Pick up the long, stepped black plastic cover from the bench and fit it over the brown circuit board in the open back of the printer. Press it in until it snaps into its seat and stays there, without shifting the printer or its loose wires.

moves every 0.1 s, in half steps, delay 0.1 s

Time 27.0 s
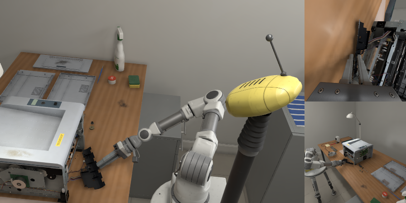C537 R460790508422553468453416475013e583714542

R498502499
hold
hold
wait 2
R500500500500500500488
hold
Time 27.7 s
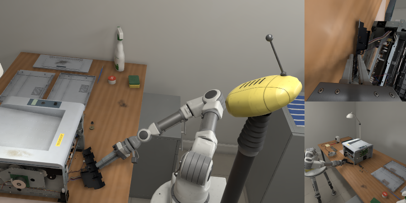C537 R460790508422553468453416475011e583714542

hold
hold
hold
hold
R515490495
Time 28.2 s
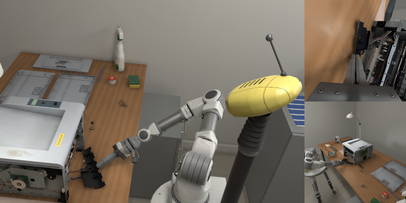C537 R460790508421553468453415475001e583714542

R529478489
R537468486
R538466490501500498500
R538462507504502495500
R535462532509504493500e541456470
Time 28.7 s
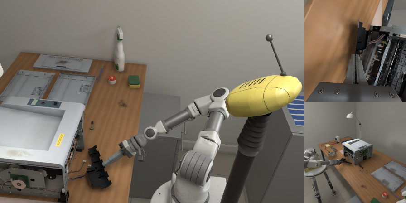C537 R469782507422555470451417474001e592705537

R523466559512506491500e527454473
R512472579515508488500e507450479
R506474585517510487500
R505474587517510487500
R505474587515510488500
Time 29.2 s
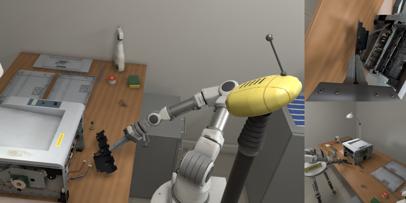C537 R473775526427566484441426467001e594691531

R506474589515510488500
R507474587517510487500
R507474587517508487500
R507474587517510487500
R509474588517510487500
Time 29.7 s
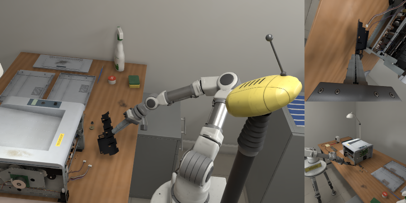C537 R475768549435576500430439463001e589680528

R507472587517510487500
R509474588517510487500
R508474584515510488500e472480496
R506474577515508488500e475486499
R506478566512508490500e475486498
